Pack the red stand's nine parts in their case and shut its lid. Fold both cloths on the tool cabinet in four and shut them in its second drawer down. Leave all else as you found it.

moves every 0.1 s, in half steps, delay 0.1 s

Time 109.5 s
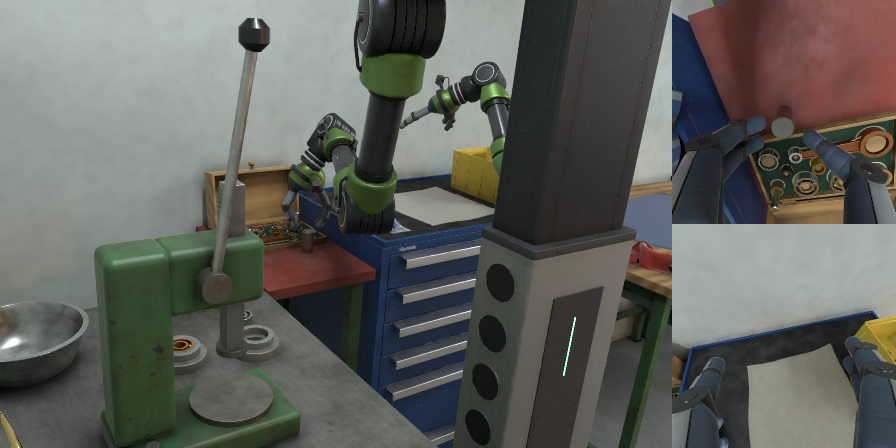C519 R569575695469564570591500541126t500425646i512574647m488574647e616593597 L491628621505600501403505478041t500530645i512472647m488471647e521593541

L500508497
L501518499
L501526499
L503528497
L503528497
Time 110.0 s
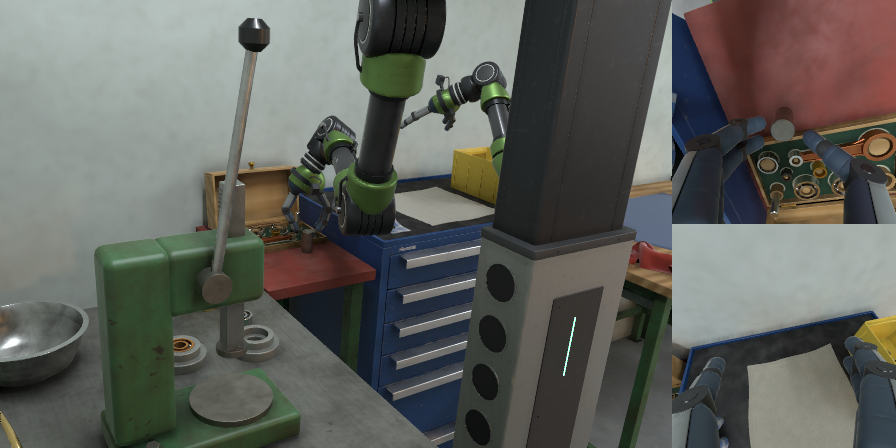C519 R570575695469564570591500541126t500425646i512574647m488574647e616593597 L491630621505600501403505478041t500530645i512472647m488471647e522593541

L503526497
L500520497
L500510497
hold
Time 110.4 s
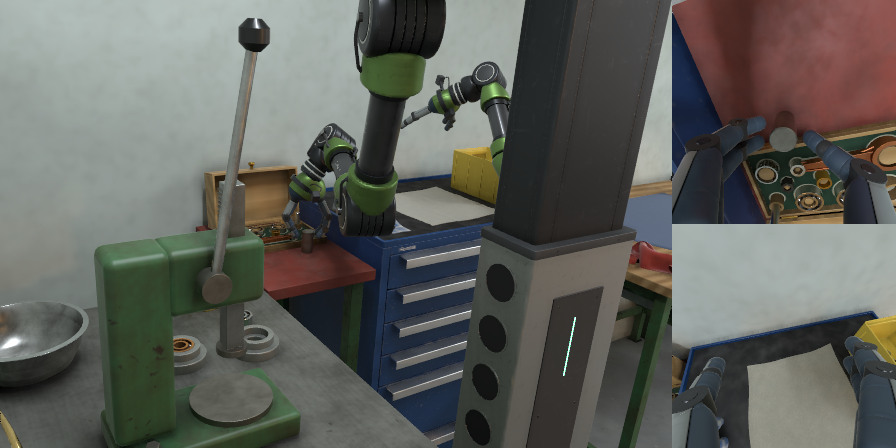C519 R570575695469564570591500541126t500425646i512574647m488574647e616593597 L491635621505600501403505478041t500530645i512472647m488471647e522593540

hold
hold
Lt500495500i500506500m500506500
hold
Li500506500
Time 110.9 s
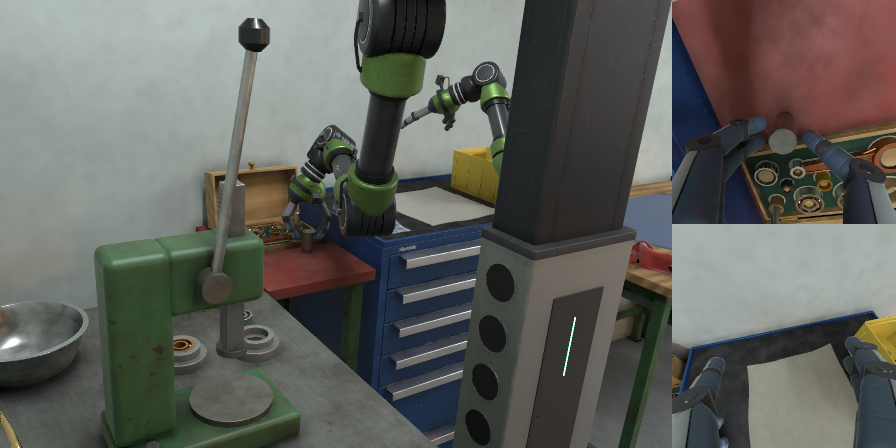C519 R570575695469564570591500541126t500425646i512574647m488574647e616593597 L491635621505600501403505478036t500527645i512474647m488474647e522593540

Lt500495500i500506499m500506499
Lt500495500i500506500m500506500
Li500506500
Lt500495500i500505500m500505500
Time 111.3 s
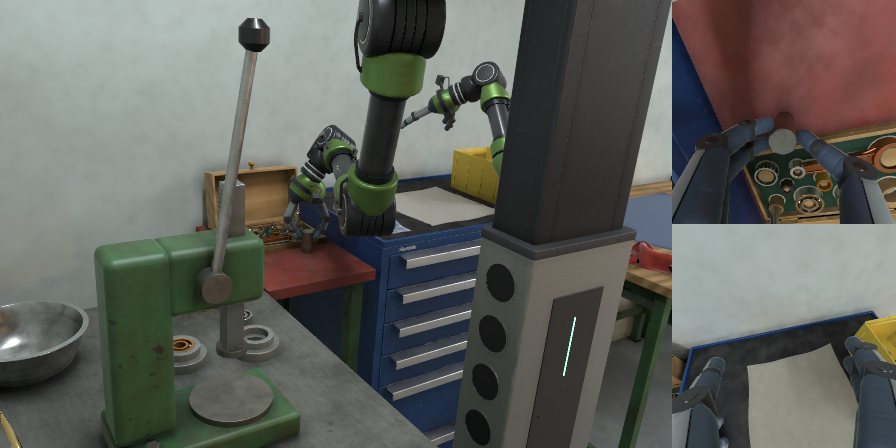C519 R570575695469564570591500541126t500425646i512574647m488574647e616593597 L491635621505600501403505478024t500522645i512481647m488480647e522593540

Lt500497499i500503499m500503499
Lt500490496i500508497m500508497
Lt500483493i500513495m500513495
Lt500481492i500515494m500514494
Li500515494m500515495
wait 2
L500486497
L500472497
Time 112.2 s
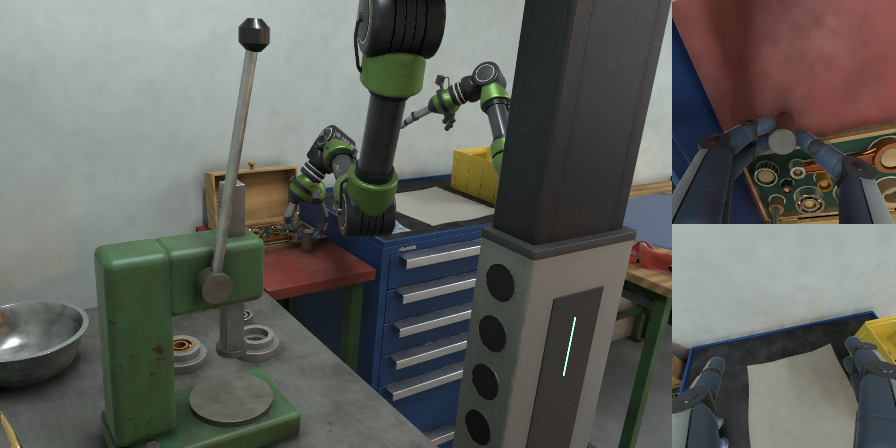C519 R570575695469564570591500541126t500425646i512574647m488574647e616593597 L491635621505600501403505478020t500520645i512483646m488482646e522593540

L499454499
L497440500
L489438500500498500500
L477446504
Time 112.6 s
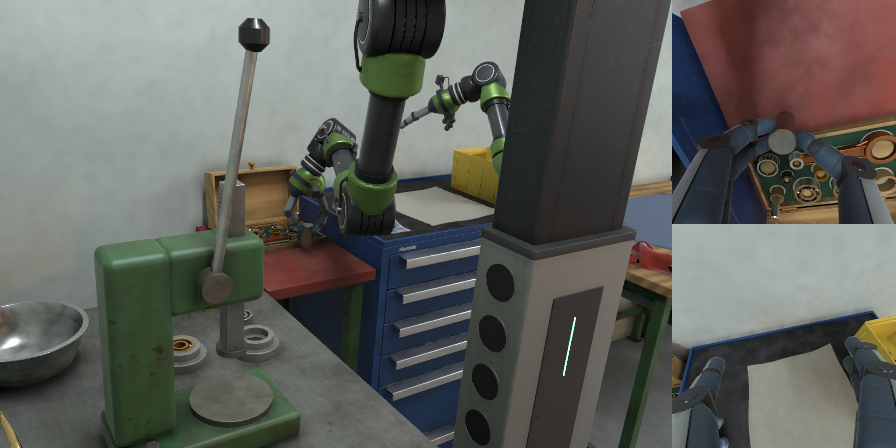C519 R569575695469564570591500541126t500425646i512574647m488574647e616593597 L491630621505600501403505478020t500520645i512483647m488482647e522593541

L461462507500496500500
L445476512
L434488512500496500500
L428492515500496500500
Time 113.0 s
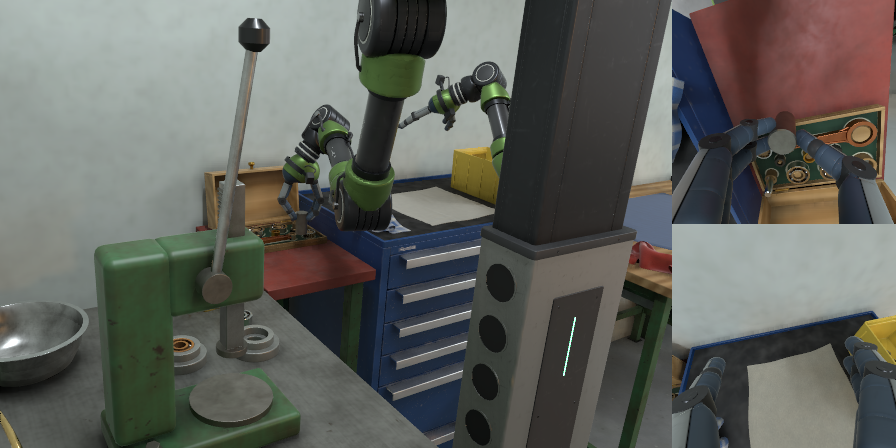C519 R570575695469564570591500541126t500425646i512574647m488574647e616593597 L486623622505600501403505476020t500520645i512483647m488482647e519591545

L427494514500494500500
L426494516
L427496514501496501500
L426496516501496501500
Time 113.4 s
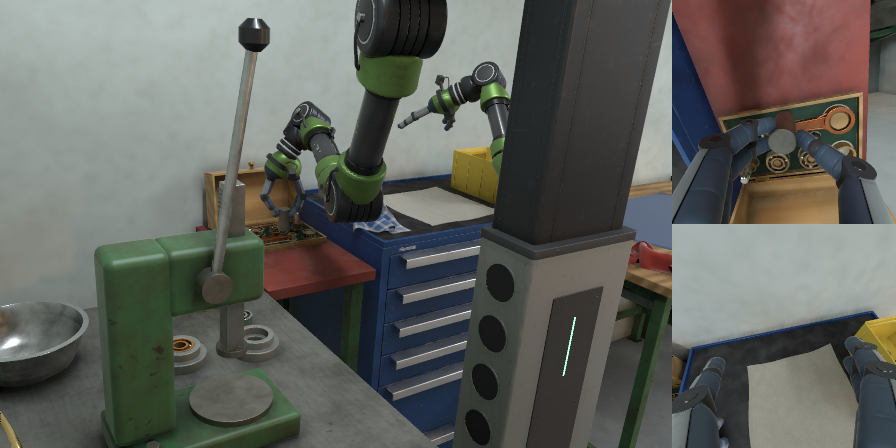C519 R569575695469564570591500541126t500425646i512574647m488574647e616593597 L474623625505600501404505474020t500520645i512483647m488482647e515589550

L426496516501494501500
L427496517
L427496517501496501500
L428496515500496500500
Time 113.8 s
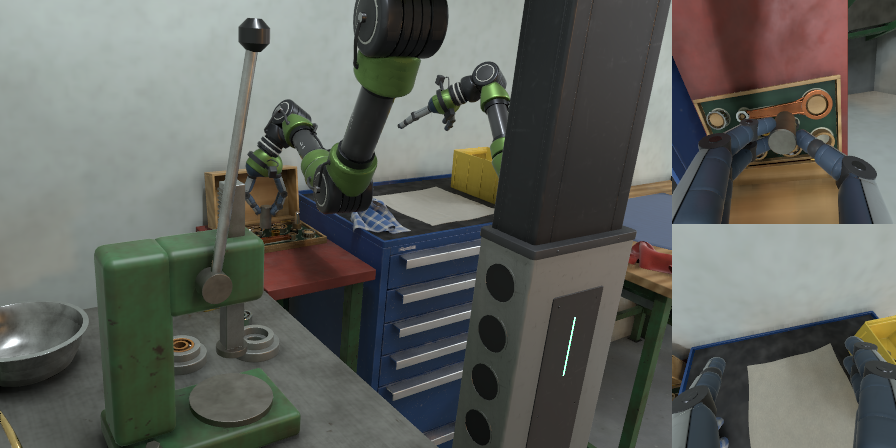C519 R569575695469564570591500541126t500425646i512574647m488574647e616593597 L462623628505600501404505471020t500520644i512483647m488482647e509585554

L426494516501496501500
L426496516501494501500
L433504514
L444512511500496500500
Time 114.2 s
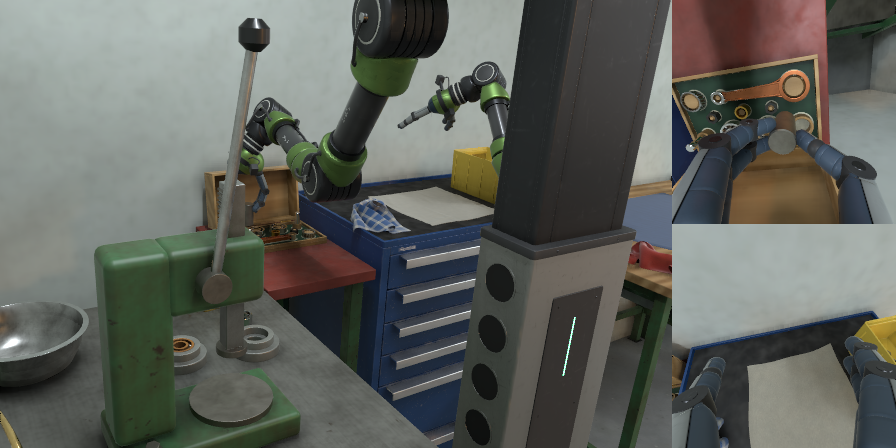C519 R569575695469564570591500541126t500425646i512574647m488574647e616593597 L451623631505600502405505469020t500519644i512483647m488482647e503581559

L465520506
L482524502
L493518499
L500510497
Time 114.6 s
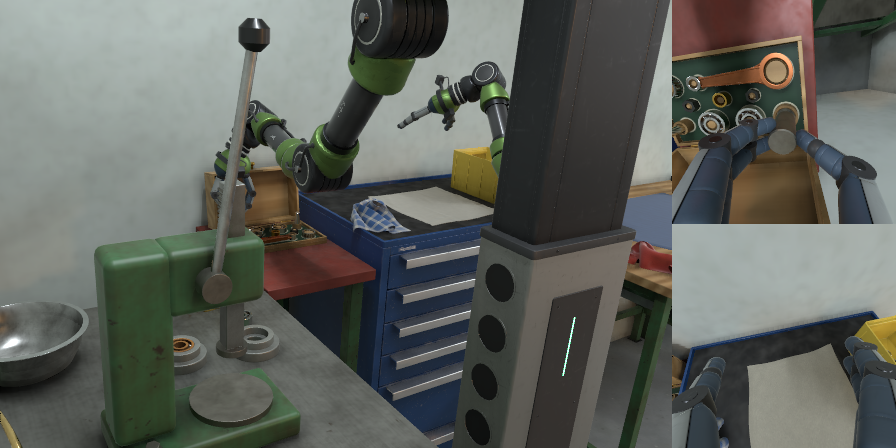C519 R569575695469564570591500541126t500425646i512574647m488574647e616593597 L443626633505600501406505467020t500519644i512483647m488482647e499578562

hold
hold
hold
hold
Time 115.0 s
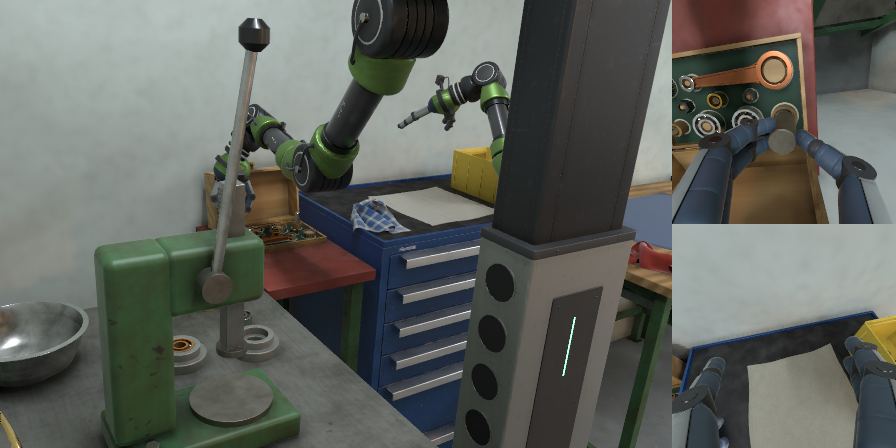C519 R569575695469564570591500541126t500425646i512574647m488574647e616593597 L443628633505600502406505467020t500519644i512483647m488482647e499578562

L501498499
L501500499
L503504500
L501506501
L501508501
L501508499t500483494i500515494m500515494
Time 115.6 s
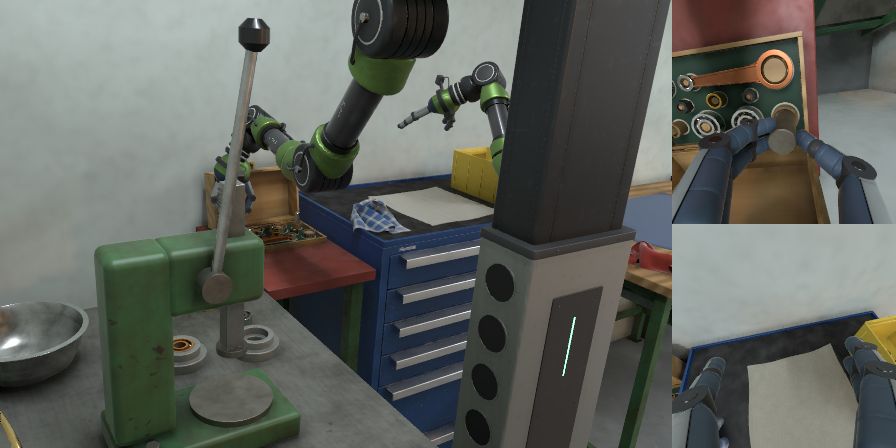C519 R569575695469564570591500541126t500425646i512574647m488574647e616593597 L443628633505600502406505467020t500519644i512483647m488482647e499578562

L501508499
L500508497
L500510497
L500508497
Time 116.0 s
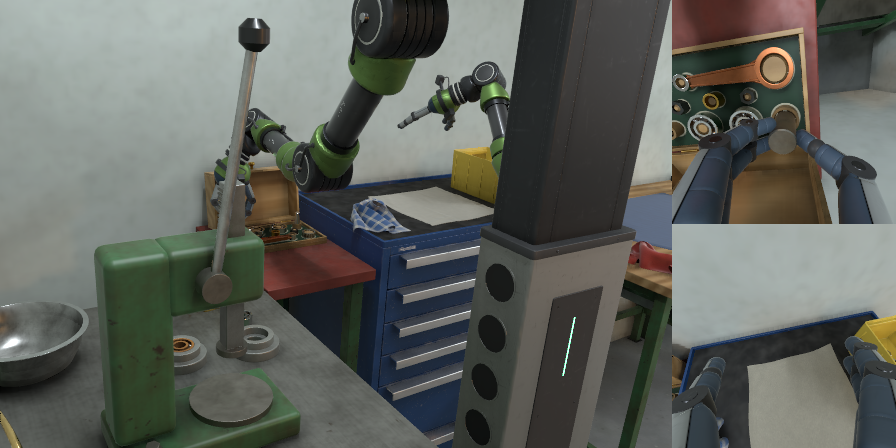C519 R569575695469564570591500541126t500425646i512574647m488574647e616593597 L443630634505600501406505467020t500520645i512483646m488482646e499577562

L503508497
L501506499
hold
hold
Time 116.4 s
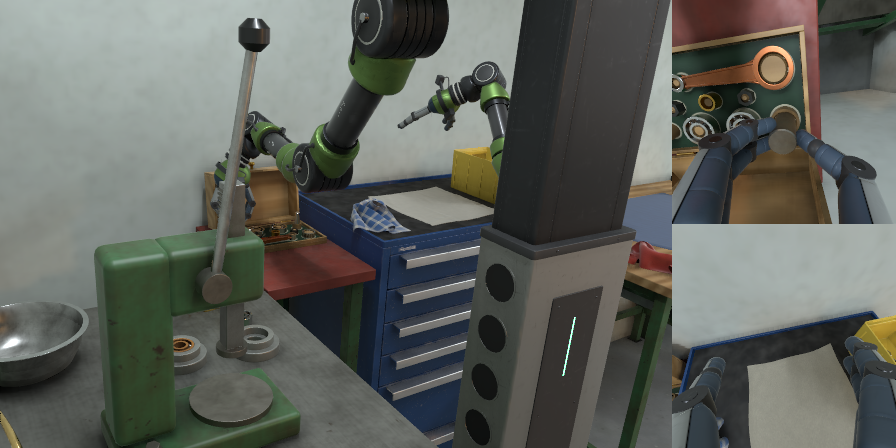C519 R569575695469564570591500541126t500425646i512574647m488574647e616593597 L443632633505600502406505467020t500520645i512483646m488482646e499578562

hold
L500498497t500487496i500512496m500511496
Lt500496499i500504499m500504499
Lt500501500i500499500m500499500
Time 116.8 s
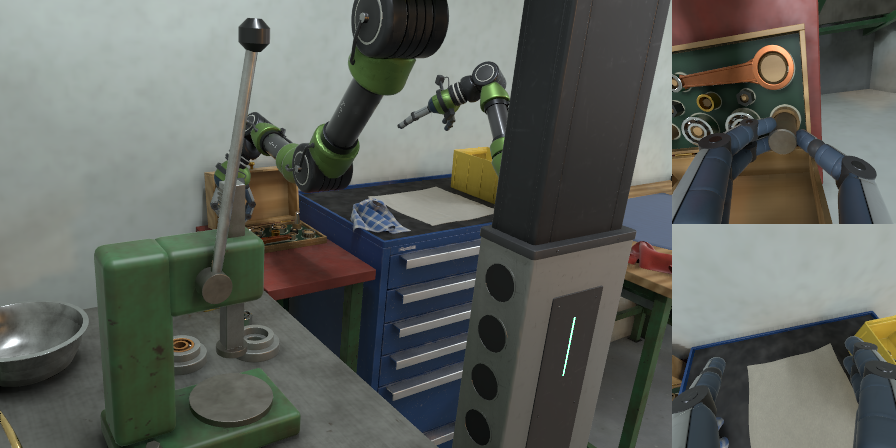C519 R569575695469564570591500541126t500425646i512574647m488574647e616593597 L443633634505600502406505467020t500520645i512483646m488482646e499577562

Lt500502500i500498500m500498500
Lt500503500i500497500m500497500
Lt500504500i500496500m500496500
Lt500505500i500492500m500494500
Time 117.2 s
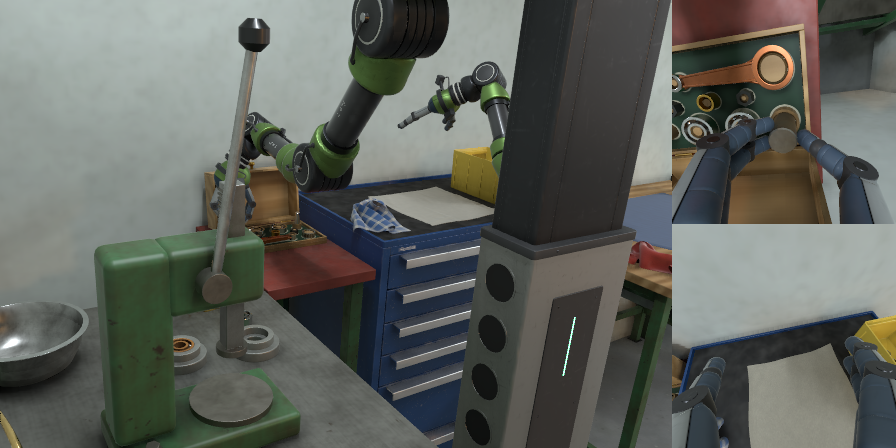C519 R569575695469564570591500541126t500425646i512574647m488574647e616593597 L443633633505600502406505467025t500523645i512481647m488480647e499577562

Lt500503500i500494500
L503498497t500502500
hold
hold
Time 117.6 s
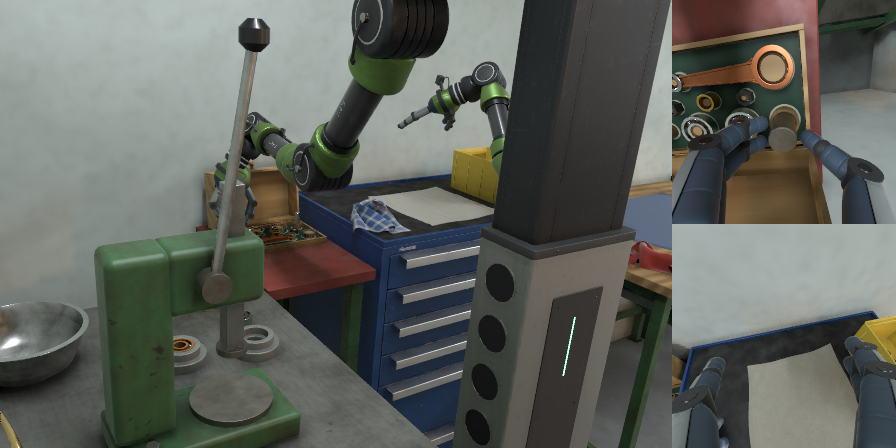C519 R569575695469564570591500541126t500425646i512574647m488574647e616593597 L443632634505600502406505467036t500527645i512474647m488474647e499577562

hold
L500486497
L501470499
L501448499
L506434500501500501500
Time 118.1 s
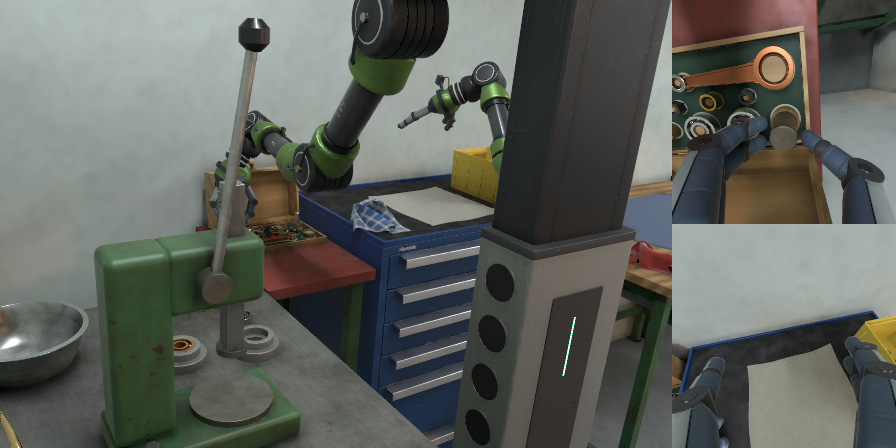C519 R569575695469564570591500541126t500425646i512574647m488574647e616593597 L443631633505600502406505467036t500527645i512474647m488474647e499578562

L513422504502498504500
L520418508503494506500
L527416512505490507500
L532416516506490508500
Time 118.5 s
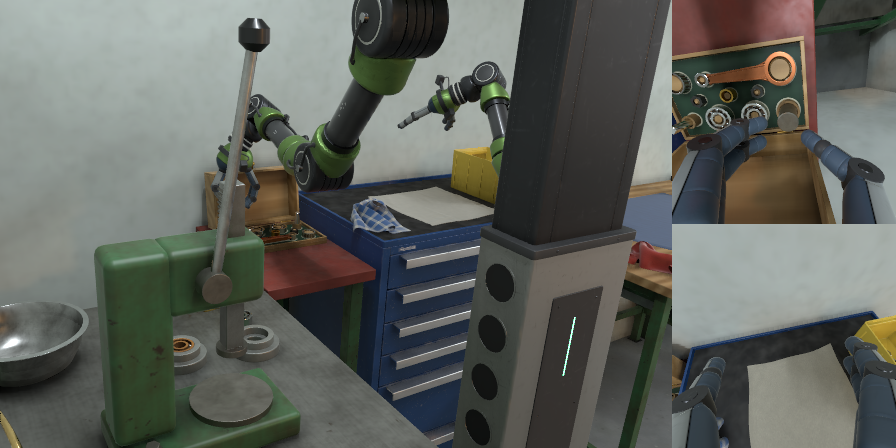C519 R569575695469564570591500541126t500425646i512574647m488574647e616593597 L445620634503600503406503466036t500527645i512474647m488474647e500577563

L536418517506488508500
L535422516506488508500
L530432514505490507500
L525446512503492506500
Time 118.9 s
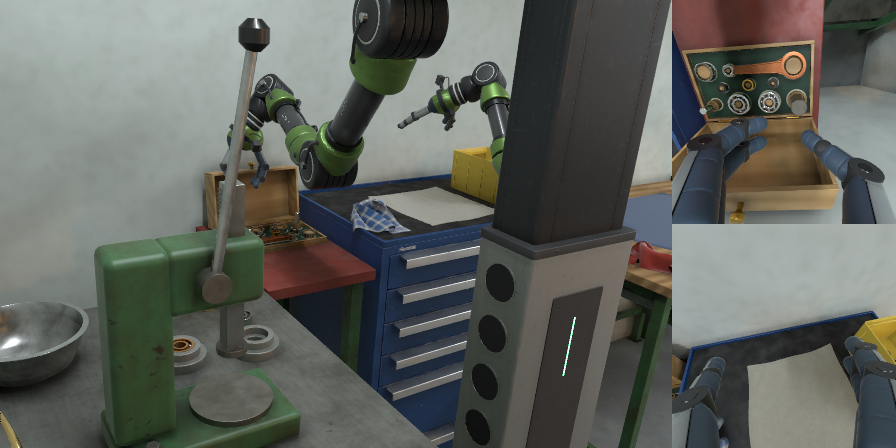C519 R569575695469564570591500541126t500425646i512574647m488574647e616593597 L450607637498600506408500461036t500527645i512474647m488474647e502576565

L516466506
L509482503
hold
hold
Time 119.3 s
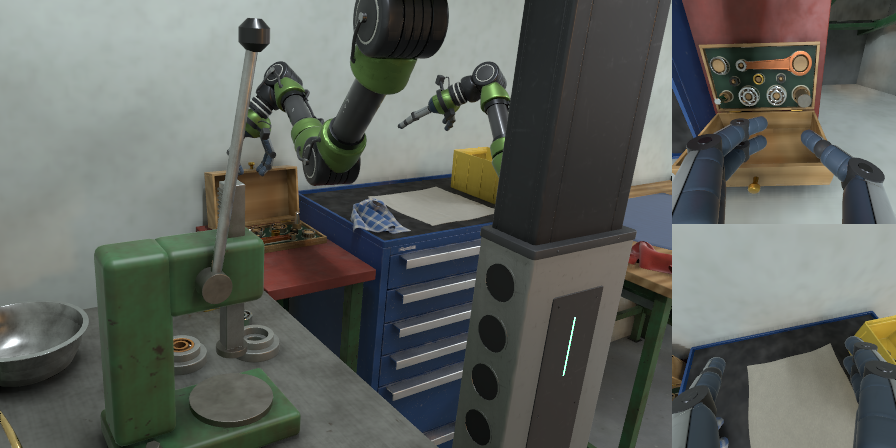C519 R570575695469564570591500541126t500425646i512574647m488574647e616593597 L453600639495600507409499458036t500527645i512474647m488474647e503575567

hold
hold
L499496507t500499500i500502500m500501500
L498492520503498500500t500494499i500505499m500505499
L494488538504494501500t500497500i500504500m500504500
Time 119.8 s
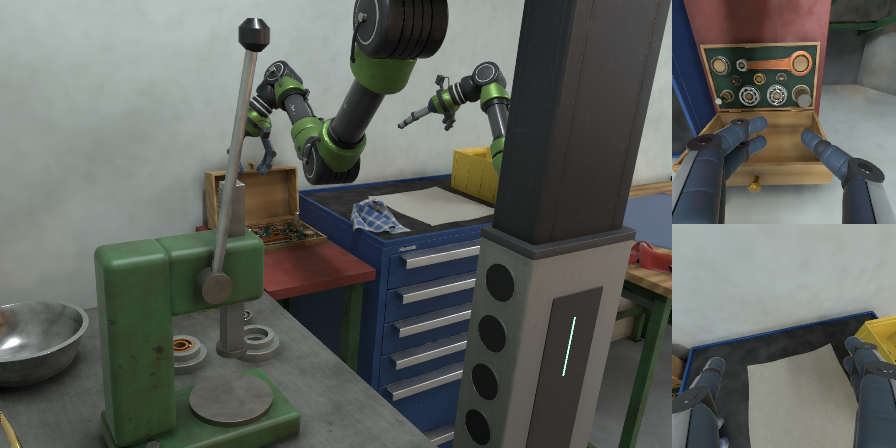C519 R570575695469564570591500541126t500425646i512574647m488574647e616593597 L453600639495600507410499457036t500527645i512474647m488474647e503575568

L494484554504492501500t500496499i500504499m500504499
L493482564504492501500t500490497i500509498m500509498
L493480567504492501500t500498500i500502500m500502500
L493480567504492501500t500495499i500504499m500504499
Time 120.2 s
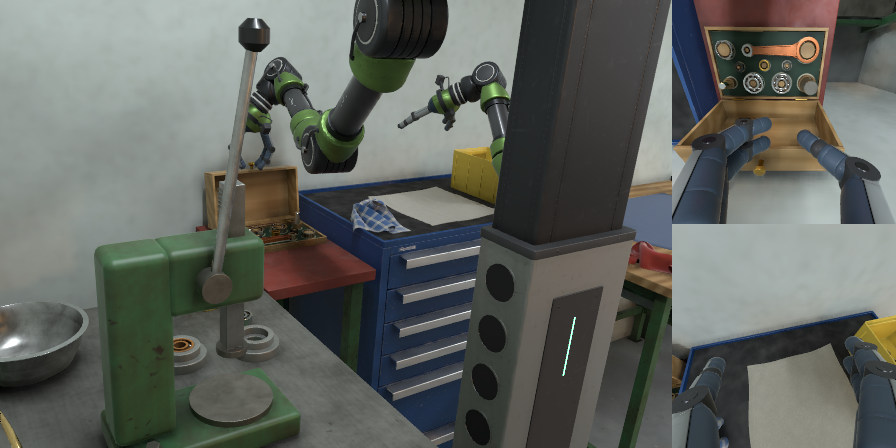C519 R569575695469564570591500541126t500425646i512574647m488574647e616593597 L452598647494599509411499454024t500521644i512480646m488480646e502569574

L493480567504492501500t500505502i500496501m500496501
L493484564506490500500
L492492558506490500500
L492512547
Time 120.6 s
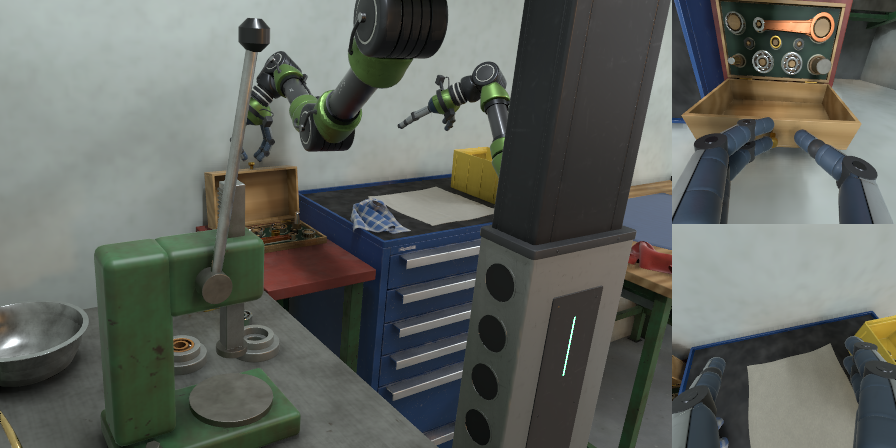C519 R570575695469564570591500541126t500425646i512574647m488574647e616593597 L451595658494599510413500450024t500521645i512480646m488480646e500559582

L491528533
L495538517
L497536509501500501500
L500524503
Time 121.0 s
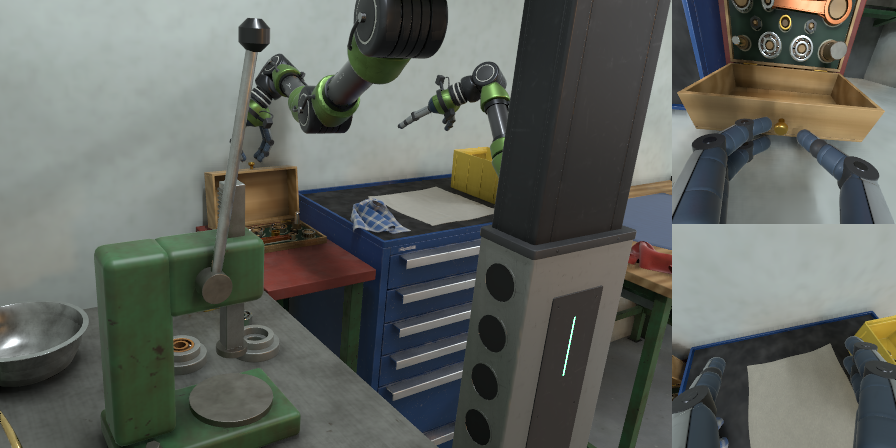C519 R570575695469564570591500541126t500425646i512574647m488574647e617593597 L450599665493599511415500448027t500523645i512479646m488479646e499552587

L500512500
L500504497
hold
hold
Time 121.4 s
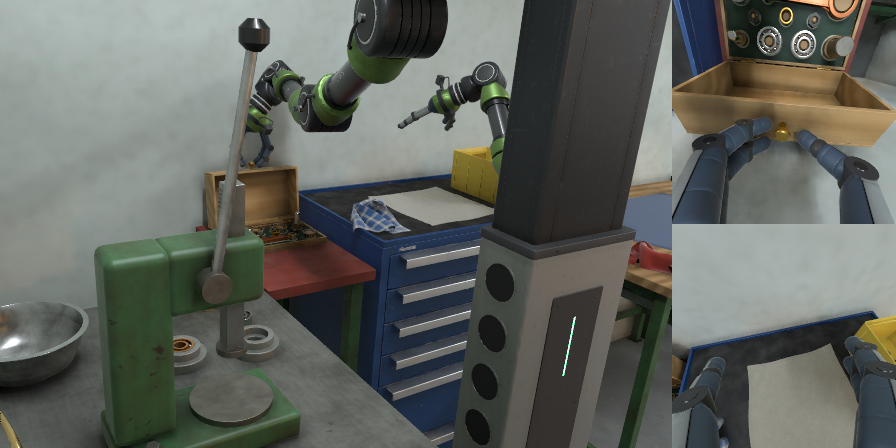C519 R570575695469564570591500541126t500425646i512574647m488574647e617593597 L449602666493599512415500448027t500523645i512479646m488479646e499551587

hold
hold
hold
L500498494
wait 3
Lt500496500i500504500m500503500
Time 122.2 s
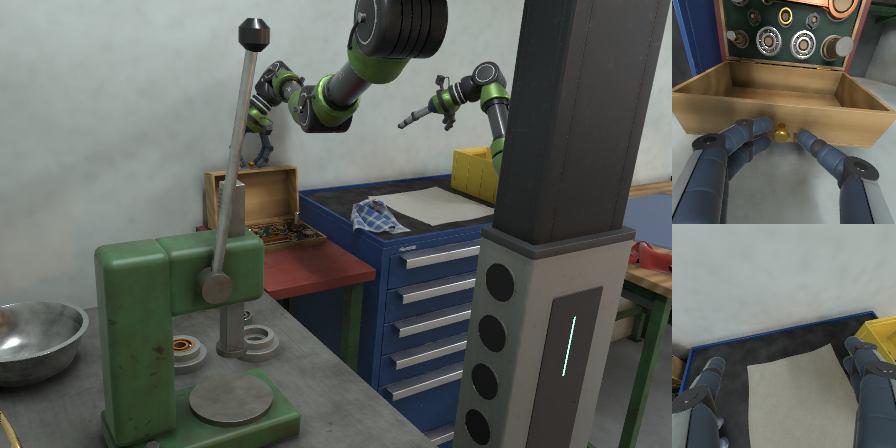C519 R570575695469564570591500541126t500425646i512574647m488574647e617593597 L449602666493599512415500448027t500523645i512479646m488479646e499552587

Lt500495500m500504500
Li500505500
Lt500495500i500505500m500504500
Lt500495500i500505500m500504500
Lt500495500i500505500m500504500
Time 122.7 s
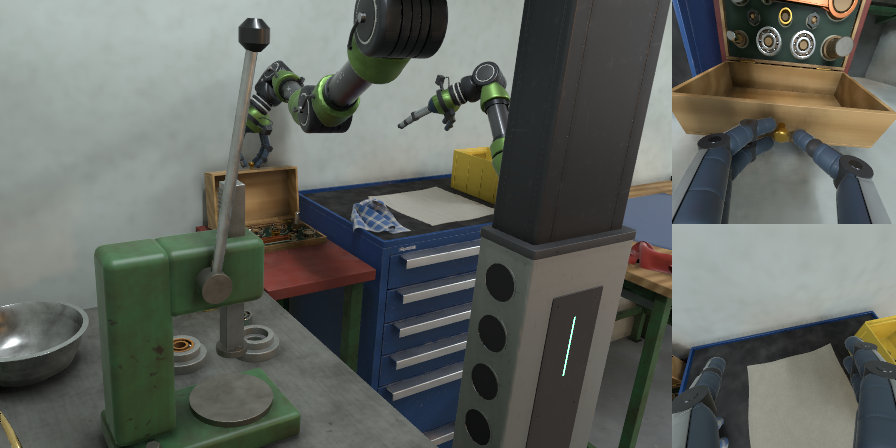C519 R570575695469564570591500541126t500425646i512574647m488574647e617593597 L449602666493599512415500448018t500518645i512483646m488482646e499552587

Lt500495500i500505500m500504500
Lt500495500i500499500m500504500
Lt500501500i500499500m500504501
L500498497m500502500
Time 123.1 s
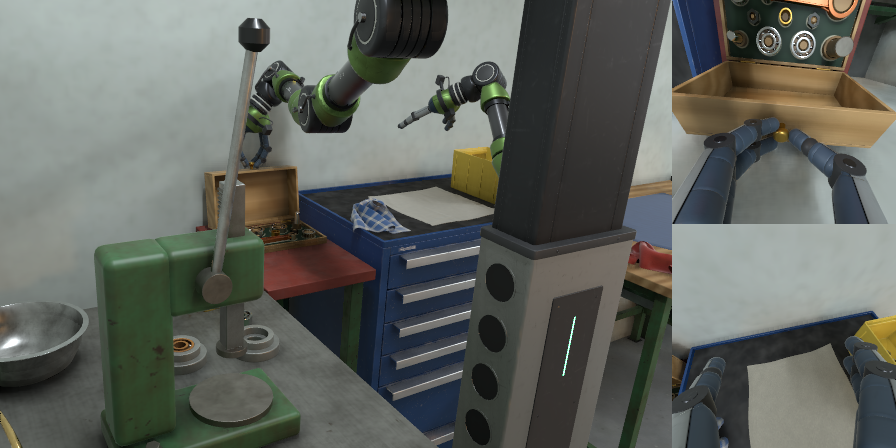C519 R570575695469564570591500541126t500425646i512574647m488574647e617593597 L449602666493599512415500448010t500513646i512486647m488487646e499552587

Lt500496498i500506498
Lt500492498i500507498m500503498
Lt500493498i500506498
Lm500503498
hold
Li500506498
Lt500494498
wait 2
L504496493503500503500
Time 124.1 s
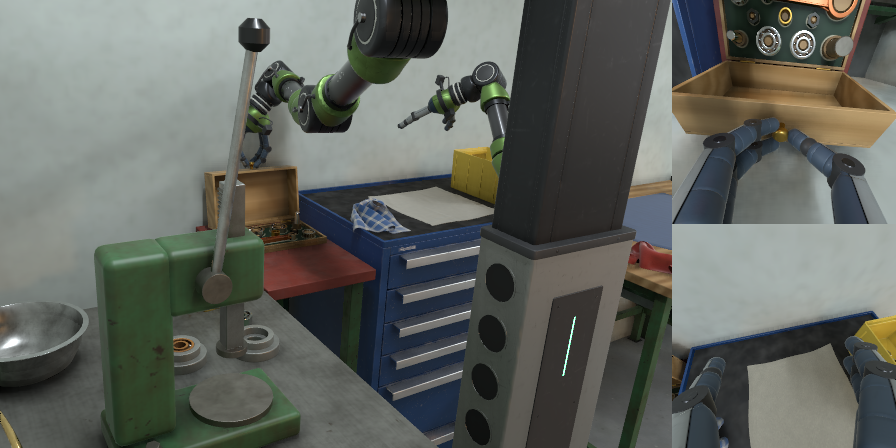C519 R570575695469564570591500541126t500425646i512574647m488574647e616593597 L449602666493599512415500448008t500512645i512486647m488488646e499552587

L508496488506500503500t500494497i500507498
L512494481509500505500m500503499
L516492474510500507500t500493497
L521490465514500508500
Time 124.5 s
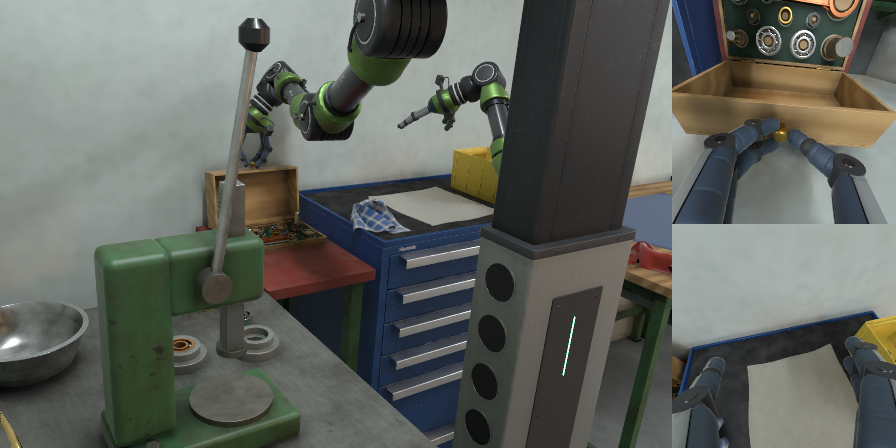C519 R569575695469564570591500541126t500425646i512574647m488574647e616593597 L450602664491598515415500448007t500512645i512487647m488488646e500556585

L525490461517500511500
L527492457519500512500t500492497i500507497m500504499
L529492454519500512500
L531494452520500513500m500503499
